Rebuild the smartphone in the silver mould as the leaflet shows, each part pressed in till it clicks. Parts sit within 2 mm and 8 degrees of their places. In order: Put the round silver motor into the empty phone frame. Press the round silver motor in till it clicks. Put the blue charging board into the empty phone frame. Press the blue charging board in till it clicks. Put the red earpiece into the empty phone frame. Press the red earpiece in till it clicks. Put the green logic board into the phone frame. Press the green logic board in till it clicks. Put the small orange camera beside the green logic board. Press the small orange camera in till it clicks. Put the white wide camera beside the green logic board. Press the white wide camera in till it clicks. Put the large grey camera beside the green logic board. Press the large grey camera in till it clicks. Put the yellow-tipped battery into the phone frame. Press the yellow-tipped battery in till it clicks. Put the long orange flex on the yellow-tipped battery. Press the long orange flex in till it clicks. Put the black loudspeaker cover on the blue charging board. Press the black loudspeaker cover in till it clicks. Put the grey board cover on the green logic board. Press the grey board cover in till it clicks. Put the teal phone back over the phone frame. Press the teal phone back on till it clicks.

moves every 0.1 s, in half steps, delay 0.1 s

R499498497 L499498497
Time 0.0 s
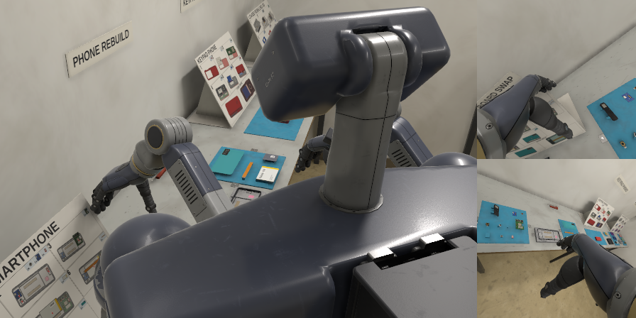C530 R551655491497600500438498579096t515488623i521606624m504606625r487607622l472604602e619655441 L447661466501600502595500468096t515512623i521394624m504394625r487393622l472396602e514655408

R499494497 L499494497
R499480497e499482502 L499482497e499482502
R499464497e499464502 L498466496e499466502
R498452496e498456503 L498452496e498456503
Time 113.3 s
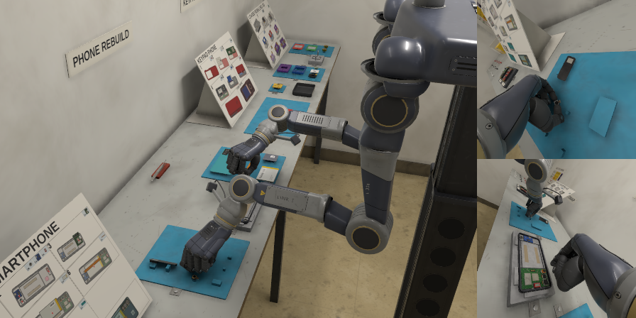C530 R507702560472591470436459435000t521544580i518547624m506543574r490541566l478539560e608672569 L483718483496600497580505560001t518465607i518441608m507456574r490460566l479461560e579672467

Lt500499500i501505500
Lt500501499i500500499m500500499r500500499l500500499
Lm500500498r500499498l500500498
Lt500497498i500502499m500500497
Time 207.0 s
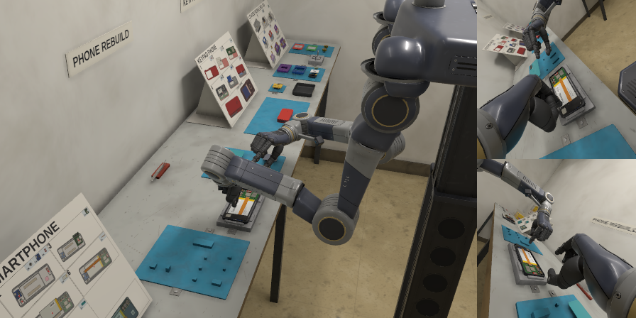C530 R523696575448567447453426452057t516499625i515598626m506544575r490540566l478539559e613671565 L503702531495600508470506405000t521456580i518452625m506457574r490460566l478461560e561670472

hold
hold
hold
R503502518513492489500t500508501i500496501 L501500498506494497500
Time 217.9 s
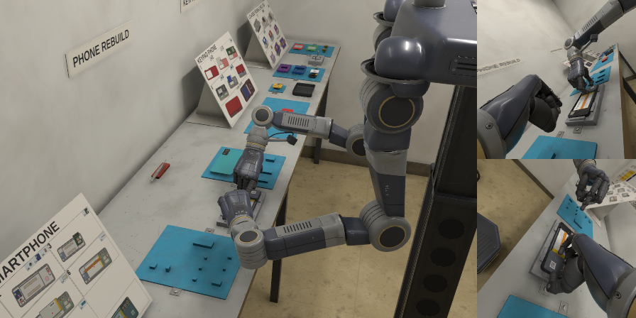C530 R516713560493600500471498404028t515517607i516576608m506544569r490540561l478539556e598671571 L506696516485568572514574434000t521456580i517452624m506457574r490460566l478461560e588671469

Rt501498500m500500502r500500502l500500501
Ri500501499m500500503l500500502
Rt501501499m500500503r500500502
Rm500500503r500500502l501500502
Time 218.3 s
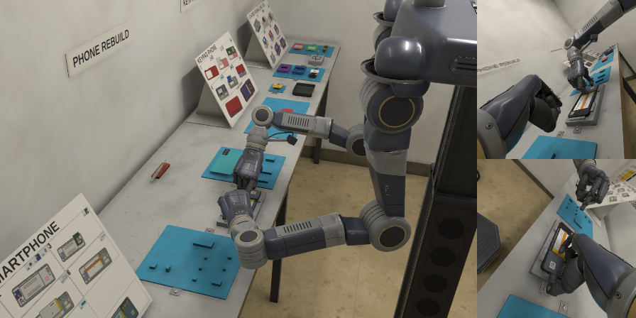C530 R516713560493600500471498404030t516515607i516578607m506543572r490540563l478539557e598671571 L506696516485568572514574434000t521456580i517452624m506457574r490460566l478461560e588671469

Rr500500502
Rr500500502l501500502
Rr500500502
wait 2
R502496501
R502492501
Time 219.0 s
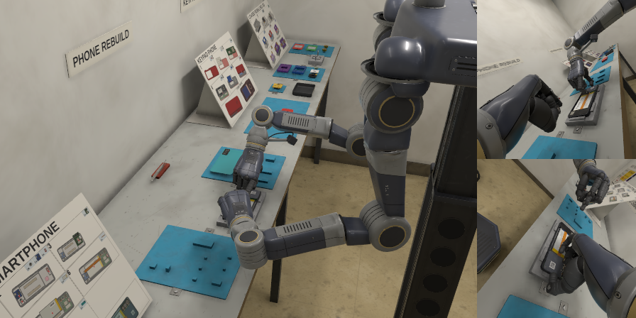C530 R516713560493600500471498404030t516516607i516578607m506543574r490540566l479539560e598671571 L506696516485568572514574434000t521456580i517452624m506457574r490460566l478461560e588671469

R502482501
R503470499
R501462498
R501460498
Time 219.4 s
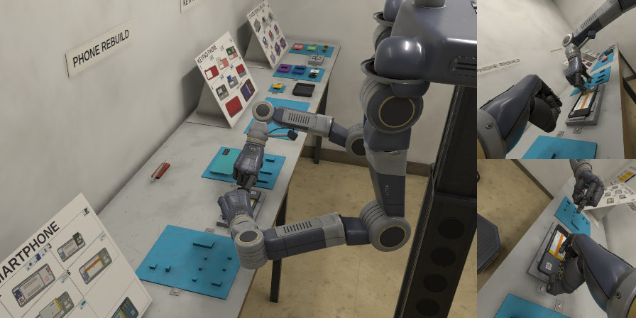C530 R516706560492600500471498404030t516516607i516578607m506543574r490540566l479539560e597671571 L506696516485568572514574434000t521456580i517452624m506457574r490460566l478461560e588671469

R502468501
R502478501
R503488499
hold
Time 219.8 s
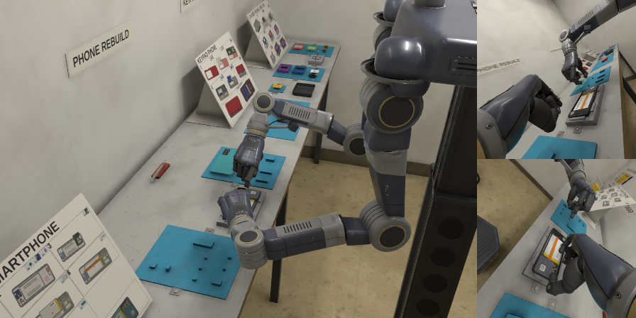C530 R516702560493600500471498404030t516516607i516578607m506543574r490540566l479539560e595671571 L505696516485568572514574434000t521456580i517452624m506457574r490460566l478461560e588671469

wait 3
Rt500499501i500501502m500500501
Rt501495508i500507510m499501512
Rt503487515i502517517m498514535
Rt498479514i504522513m499537546
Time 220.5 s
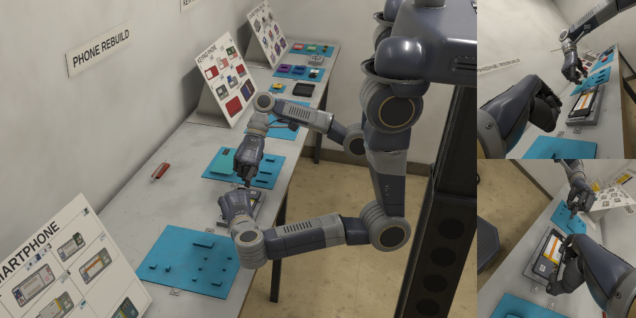C530 R516702560493600500471498404042t517510616i516588619m505545591r490540566l479539560e596671571 L506696516485568572514574434000t521456580i517452624m506457574r490460566l478461560e588671469

Rt499479507i507517505m501557535
Rt499487502m502546515
Rt500495500m502527502
Rt499498500i501500500
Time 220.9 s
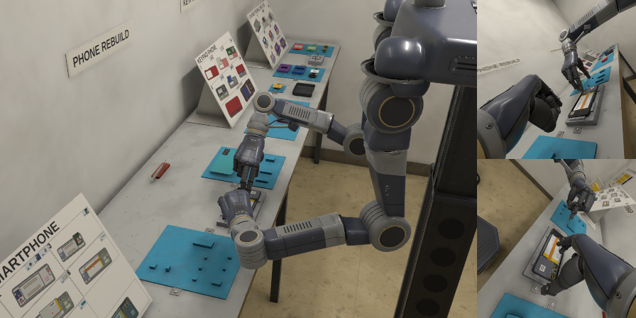C530 R516702560493600500471498404096t516489623i523605624m506603626r490540566l479539560e596671571 L506696516485568572514574434000t521456580i517452624m506457574r490460566l478461560e588671469

hold
R499498506500504500500t500506501i501495501m500496499
R495498518500514500500t500506501i501495501
R490498533501528498500t500507501i500496500m500496500
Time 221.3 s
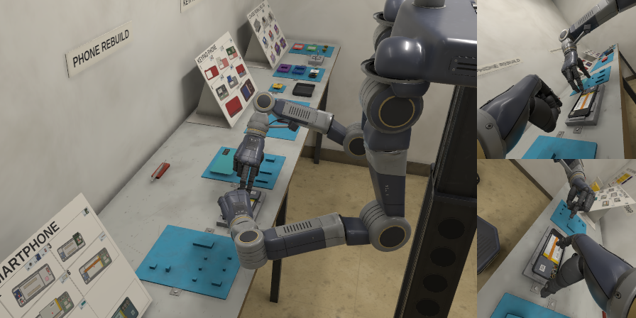C530 R516702561493600500468498405096t515491624i524600626m507603625r490540566l479539560e596671571 L506696516485568572514574434000t521456580i517452624m506457574r490460566l478461560e588671469

R485498551499542497500i500501499m500495500
R480498567498554499500i500503498m500495500 L504500509
R477498572499560497500i500504498 L508502526497500501500
R476496574499560497500i500504498 L515504550494500499500
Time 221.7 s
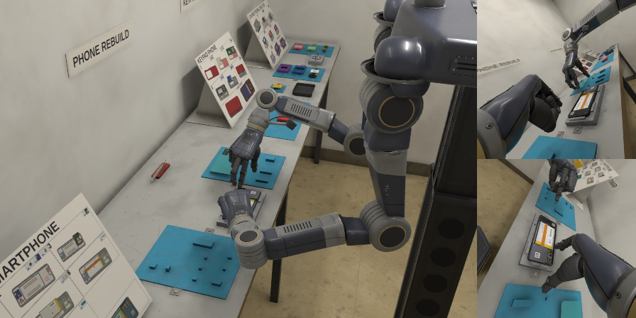C530 R511702575496600502433499426083t515498625i523595627m507597625r490540566l479539560e597671571 L506696519485568572514573433000t521456580i517452624m506457574r490460566l478461560e589671469

R476496574500560500500t500500499i501505498 L522508577490500497500
R476496574500562500500t500502500i501506498m500497500r500500499l500500499 L528510597488500497500
R477496577498562499500t500501500m500499500r500500501l500500499 L528510604488500497500
R476498574498562499500t500499500i500504498l501500500 L529512602489500498500
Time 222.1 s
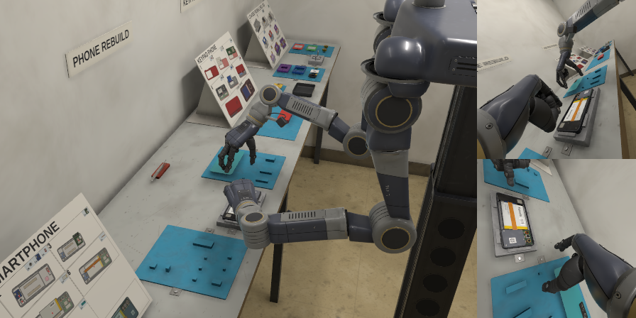C530 R506701590498600502409499459083t515498625i524596627m507595625r490540565l479539559e596671571 L511698536487574566515568428000t521456580i517452624m506457574r490460566l478461560e591670466

R476500574498562499500t500499500i500503498m500501500r500500501l500500501 L528514597491500499500
R475504571498558499500i500503498 L523520580491500499500
R477508568500556500500i500504498 L517528556
R483512555500548500500 L510528531497498501500
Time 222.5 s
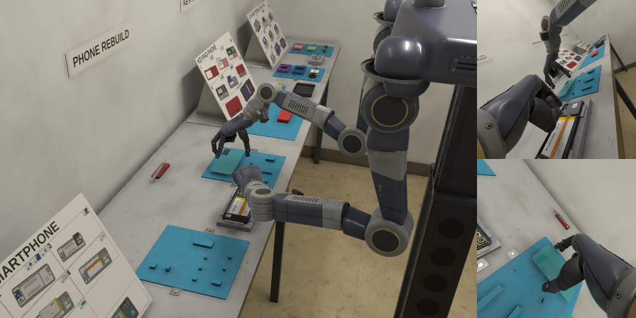C530 R500702609500600500401500511083t515497625i523595627m507596625r490540567l478539560e592670572 L516704557488579561515562423000t521456580i517452624m506457574r490460566l478461560e587671464

R489516535499532502500t500501500i501508498m500499500r500500499l501500500 L505524512
R495516520500518500500t500504500i501507498m500498500r500500497l501500498 L503520502
R499512506i500505499l501500497 L503516499
R501508498t500498500i500498500m500501500r500500501l500500501 L501514498
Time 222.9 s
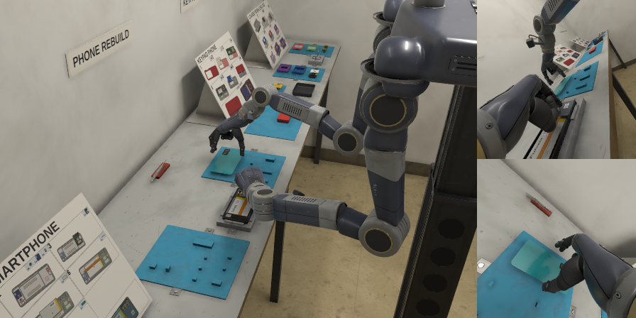C530 R498706614500600500404500527083t515501625i524602626m507594625r490540564l479539558e590669573 L517709558488579560516561423000t521456580i517452624m506457574r490460566l478461560e586671464

Rt500497500i500497500r500500502l500500502 L501512498
Ri500499499 L501510498
Ri500503498 L501510498i500502500
Ri500504498 L501514498
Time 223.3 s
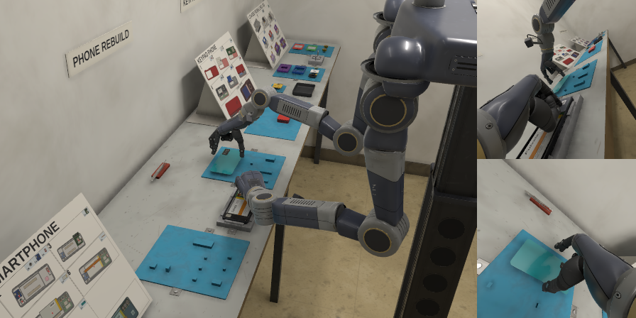C530 R498706614500600500404500527083t515498625i523595627m507596625r490540566l479539560e590670573 L517710558487579560516562423000t521456580i517451625m506457574r490460566l478461560e586671464

Ri501504498 L502518501i500501500
Ri501505498 L502522501i500501500
R499500502t500504500i500507498m500498500r500500499l500500499 L503524499i500501500
Rr500500497l500500497 L502526501i500502499
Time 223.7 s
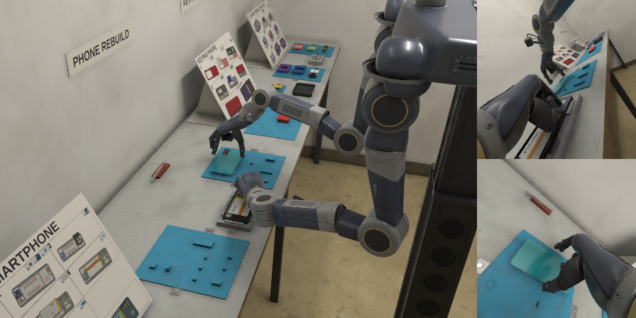C530 R498706614500600500404500527083t515498625i524595627m507596625r490540566l479539560e590669573 L517711558487578561516563424000t521456580i517450625m506457574r490460566l478461560e585671465

Li501503499
Rt500497500i501501499m500502500r500500501l500500501 L501524503
Ri501501499 L501520503i501507498
L501512503
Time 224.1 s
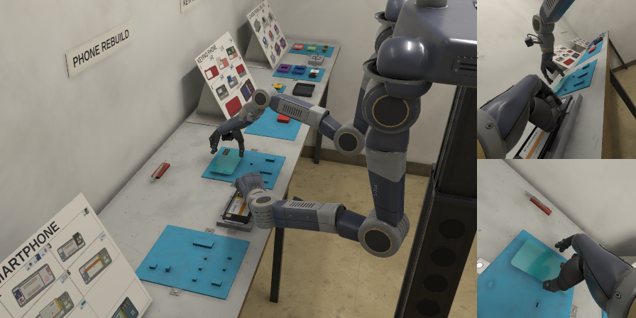C530 R498706614500600500404500527082t515499625i523597627m507595625r490540565l478539559e590669573 L517711558487578562515563424000t521456580i517449626m506457574r490460566l478461560e586671465

L501504503i500505498
Ri500504498 L501496503i501505498
Ri500505498 L502486501
Rt500503500i500507498m500498500r500500499l501500499 L503474499i501505498
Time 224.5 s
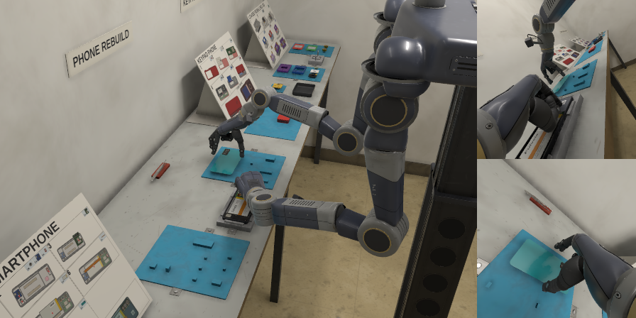C530 R498707614500600500404500527083t515498625i523595627m507596625r490540566l478539560e590670573 L516710559488579560516561423000t521456580i517453624m506457574r490460566l478461560e586671465

Rt500504500i500506498r500500497l501500498 L504464498i500502500
Rl501500497 L504466498i500499501
Rt500502500i500503499r500500497 L503476499i499497501
Rt500496500i501499499m500502500r500500502l500500502 L501486498i499497501
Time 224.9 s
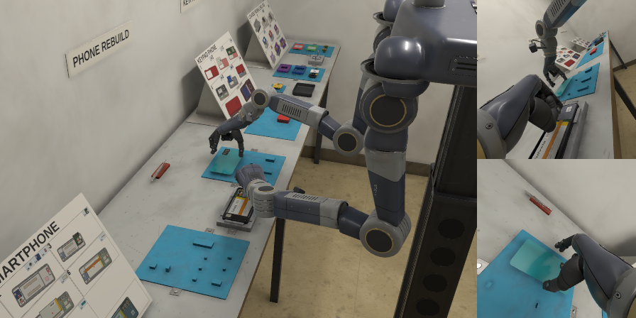C530 R498706614500600500404500527079t515502625i523597627m507594625r490540563l479539557e590670573 L517703558487579560516561423000t521456580i518454624m506457574r490460566l478461560e587671464

Ri500494500r500500502l500500502
Ri501500498r500500502 Li500498501
Ri500505498r500500501l500500501
hold
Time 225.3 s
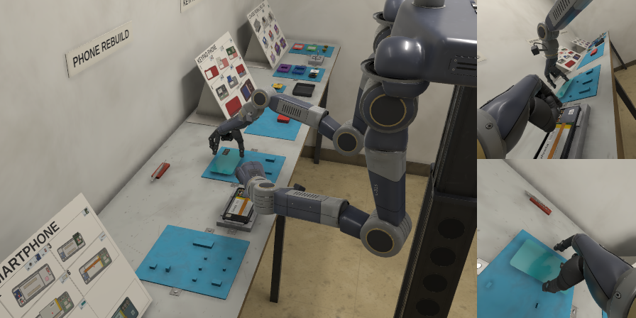C530 R498707614500600500404500527082t515497625i523592627m507596625r490540565l479539559e590670573 L517702558488579560516561423000t521456580i517453624m506457574r490460566l478461560e587671464

R501502498i500502499
R503508499
R503516499502502501500
R503522499
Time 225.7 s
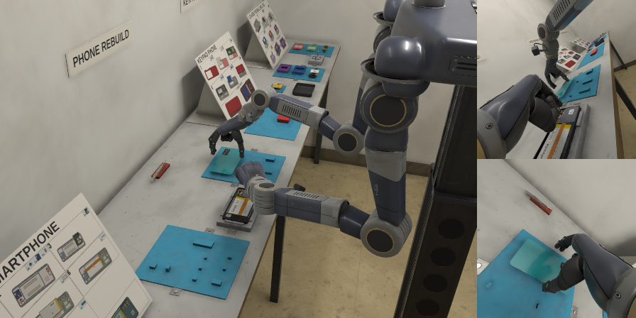C530 R498708614500600500404500527084t515497625i523596626m507596625r490540566l479539559e591670572 L517702558488579560516561423000t521456580i518452624m506457574r490460566l478461560e587671464

R503524499499502502500
R503522499
R503516499
R501508498
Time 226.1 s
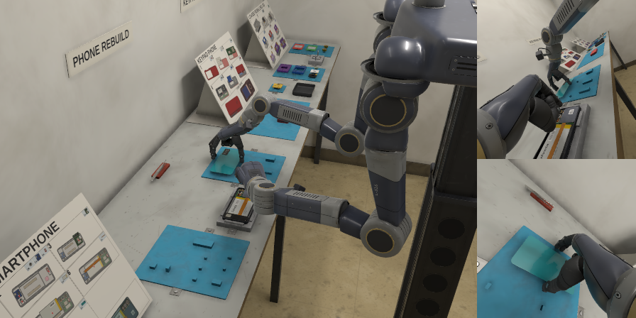C530 R498713614499600500404499528084t515497625i523596626m507596625r490540566l479539559e592670572 L517702558488579560516561423000t521456580i518452624m506457574r490460566l478461560e587671464

R501504498
hold
hold
hold
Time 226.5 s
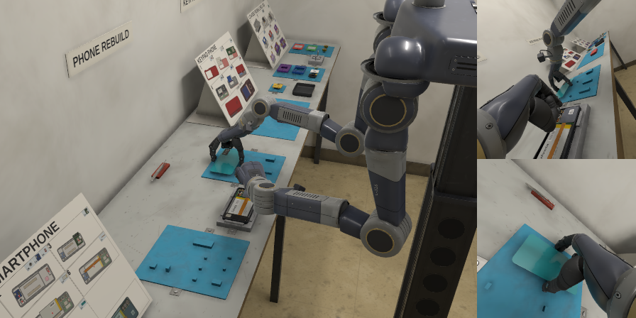C530 R498714614499600500404499528084t515497625i523596626m507596625r490540566l479539559e592670572 L517702558488579560516561423000t521456580i518452624m506457574r490460566l478461560e587671464

Rt500504500i500496500m500495500
hold
Ri500496500m500495500
Rt500503500i500496500m500496500
Rt500503500
Rt500499500i500501500m500499500
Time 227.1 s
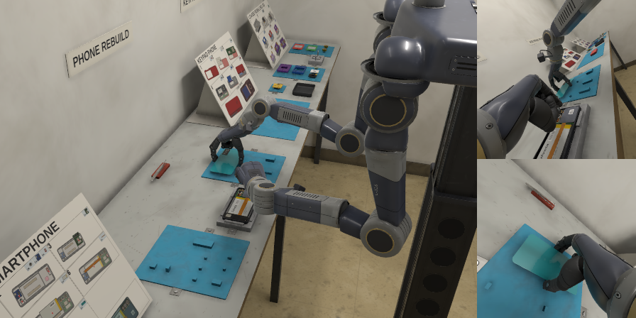C530 R498714614499600500404499528074t515501625i523590626m506590625r490540566l479539559e592670572 L517702558488579560516561423000t521456580i518452624m506457574r490460566l478461560e587671464

Rt500505500i500499500m500498500r500500499l500500499
Rt500509501i500497500m500496500r500500497l501500497
hold
Rt500508500i500496500m500495499r500500497l501501497
Rm500495500r500500497
